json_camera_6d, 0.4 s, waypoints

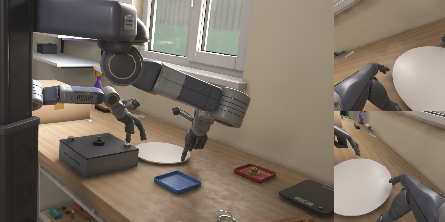R 76 163 1418, -34 89 31, 24 -23 94, 96, tips 15 -12 123, 23 104 125, 7 106 126, -10 40 66, -21 39 60. L -133 127 1546, 13 99 11, -48 16 -86, 96, tips 15 13 123, 24 -106 124, 6 -106 125, -10 -40 66, -22 -39 60. Base. Camera 523, 9 -97 -23
{"right": {"position": [0.076, 0.163, 1.418], "rotation": [-0.910, -0.390, 0.138, 0.243, -0.234, 0.941], "gripper": 0.096, "thumb": [0.015, -0.012, 0.123], "index": [0.023, 0.104, 0.125], "middle": [0.007, 0.106, 0.126], "ring": [-0.010, 0.040, 0.066], "little": [-0.021, 0.039, 0.060]}, "left": {"position": [-0.133, 0.127, 1.546], "rotation": [0.868, -0.061, -0.493, -0.479, 0.156, -0.864], "gripper": 0.096, "thumb": [0.015, 0.013, 0.123], "index": [0.024, -0.106, 0.124], "middle": [0.006, -0.106, 0.125], "ring": [-0.010, -0.040, 0.066], "little": [-0.022, -0.039, 0.060]}, "base": [0.000, 0.000, 0.000]}

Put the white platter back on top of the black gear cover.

{"right": {"position": [0.095, 0.176, 1.429], "rotation": [-0.814, -0.447, 0.372, 0.483, -0.163, 0.861], "gripper": 0.096, "thumb": [0.015, -0.013, 0.123], "index": [0.023, 0.106, 0.125], "middle": [0.007, 0.106, 0.126], "ring": [-0.010, 0.040, 0.066], "little": [-0.021, 0.039, 0.060]}, "left": {"position": [-0.134, 0.126, 1.546], "rotation": [0.868, -0.060, -0.492, -0.479, 0.157, -0.864], "gripper": 0.096, "thumb": [0.015, 0.013, 0.123], "index": [0.024, -0.105, 0.124], "middle": [0.006, -0.107, 0.125], "ring": [-0.010, -0.040, 0.065], "little": [-0.021, -0.039, 0.059]}, "base": [0.000, 0.000, 0.000]}
